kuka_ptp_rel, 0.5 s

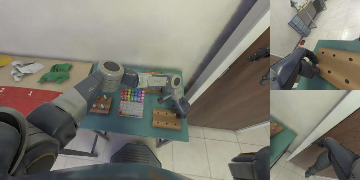R joints 82 74 -55 101 72 -90 8, 452 -421 1210, 0 0 -100, 100 0 0, 96, tips 15 -12 123, 21 106 124, 4 106 125, -13 107 122, -28 104 102. L joints -20 67 -101 41 -57 56 94, 364 -205 889, 0 0 -100, 64 76 0, 20, tips 15 -29 124, 24 -64 125, 6 -64 125, -10 -40 66, -21 -39 60. Torso joints 709. Base. Head 7 59. Camera 101 5 1555, 51 6 -86, 12 -99 0

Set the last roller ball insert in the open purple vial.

R: PTP_REL {A1 -0.01, A2 0.00, A3 0.00, A4 -0.07, A5 0.00, A6 0.02, A7 -0.05}
L: PTP_REL {A1 -0.36, A2 -0.32, A3 0.10, A4 -0.62, A5 0.07, A6 -0.04, A7 -0.37}
L: GRIP(5.0)
L: SET_thumb({thumb_x 0.2, thumb_y -6.6, thumb_z 0.1})
L: SET_index({index_x 0.0, index_y 7.4, index_z 0.0})
L: SET_middle({middle_x 0.6, middle_y 9.5, middle_z 0.6})
